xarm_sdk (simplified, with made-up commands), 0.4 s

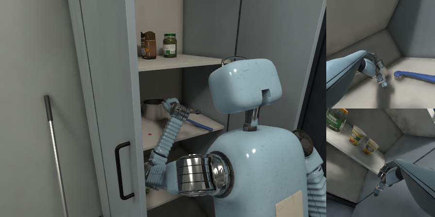R 383 -195 577, 8 -7 -99, 98 -17 9, 52, tips 16 55 128, 25 123 127, 6 123 127, -11 124 122, -27 127 106. L 640 -52 981, 38 -28 -88, -88 17 -44, 60, tips 16 -51 128, 25 -127 127, 6 -127 127, -11 -128 122, -27 -131 106. Camera -234 456 1373, 84 -42 -34, -45 -89 -2
right.set_servo_cartesian([382.6, -194.9, 576.5, 174.9, 3.2, 80.0])
right.set_gripper_position(409)
right.move_thumb(16.2, 54.7, 127.8)
right.move_index(24.8, 122.9, 127.3)
right.move_middle(6.4, 123.3, 127.2)
right.move_ring(-11.2, 124.1, 122.4)
right.move_little(-27.4, 126.8, 106.3)
left.set_servo_cartesian([639.6, -52.0, 981.3, -153.6, -10.1, -106.2])
left.set_gripper_position(471)
left.move_thumb(16.3, -51.0, 127.9)
left.move_index(24.8, -127.2, 127.3)
left.move_middle(6.4, -127.3, 127.2)
left.move_ring(-11.3, -128.1, 122.3)
left.move_little(-27.3, -130.6, 106.0)

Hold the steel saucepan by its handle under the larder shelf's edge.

right.set_servo_cartesian([382.7, -194.9, 576.5, 174.9, 3.3, 80.0])
right.move_thumb(16.1, 55.1, 128.1)
right.move_index(24.8, 123.1, 127.4)
right.move_middle(6.4, 122.8, 127.3)
right.move_ring(-11.3, 124.4, 122.4)
right.move_little(-27.3, 126.7, 106.3)
left.set_servo_cartesian([726.7, -9.1, 1002.8, -154.9, -18.6, -112.6])
left.set_gripper_position(474)
left.move_thumb(16.1, -51.2, 127.4)
left.move_index(24.8, -127.7, 127.4)
left.move_middle(6.4, -127.7, 127.2)
left.move_ring(-11.3, -128.5, 122.4)
left.move_little(-27.4, -131.0, 105.7)
